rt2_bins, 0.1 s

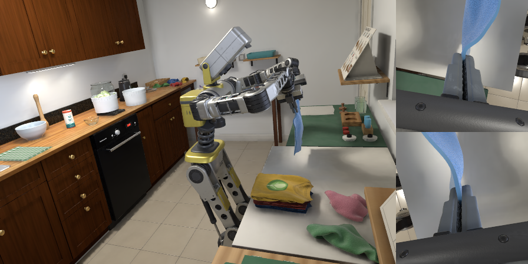R 432 28 1092, 20 37 -91, 98 -2 20, 3. L 433 230 1100, 17 -53 -83, -98 1 -20, 3. Base. Camera 550 -1425 1501, -38 87 -31, 92 36 -14

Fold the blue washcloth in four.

0 128 128 128 128 128 128 255 128 128 128 128 128 128 253 136 128 128
